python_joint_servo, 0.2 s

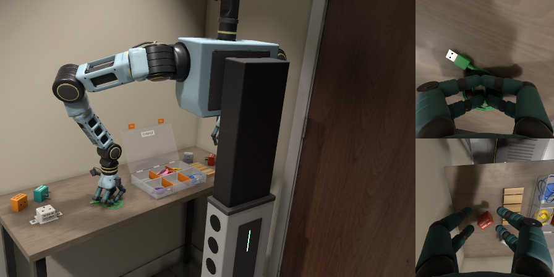R joints -7 -1 11 115 0 -108 -106, 360 -291 896, 0 0 -100, -10 99 0, 40, tips 19 -28 131, 19 28 131, -19 28 131, -19 -28 131. L joints 69 53 -137 99 50 -34 -169, 295 299 755, 0 0 -100, 45 -89 0, 0, tips 19 0 107, 19 -12 106, -19 -8 108, -19 9 108. Torso joints 836. Base. Camera -864 750 1465, 75 -58 -33, -59 -80 8
right.servo_j([-0.117, -0.018, 0.185, 2.010, 0.006, -1.891, -1.856])
right.gripper.move(0.040)
right.move_thumb(0.019, -0.028, 0.131)
right.move_index(0.019, 0.028, 0.131)
right.move_middle(-0.019, 0.028, 0.131)
right.move_ring(-0.019, -0.028, 0.131)
left.servo_j([1.198, 0.917, -2.388, 1.729, 0.872, -0.589, -2.942])
left.gripper.move(0.000)
left.move_thumb(0.019, 0.000, 0.107)
left.move_index(0.019, -0.012, 0.106)
left.move_middle(-0.019, -0.008, 0.108)
left.move_ring(-0.019, 0.009, 0.108)
torso.move(0.836)
base.move(0.000, 0.000, 0.000)

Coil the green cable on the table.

right.servo_j([-0.117, -0.018, 0.184, 2.010, 0.005, -1.892, -1.855])
right.move_index(0.019, 0.028, 0.132)
left.servo_j([1.190, 0.915, -2.388, 1.723, 0.861, -0.587, -2.937])
left.move_thumb(0.019, 0.001, 0.108)
left.move_index(0.019, -0.014, 0.107)
left.move_middle(-0.019, -0.005, 0.107)
left.move_ring(-0.019, 0.004, 0.107)
